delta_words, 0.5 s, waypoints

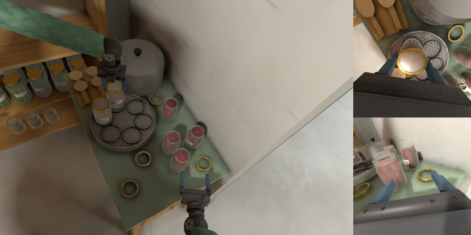R 230 930 311, 7 17 98, 100 0 -7, 96. L -146 803 648, 0 100 0, 100 0 -7, 72. Base. Camera 1811, 14 83 54, 99 -16 0

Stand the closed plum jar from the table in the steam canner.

R right 0 tipaway 0 L down 14 near 1 close 10 B500500500
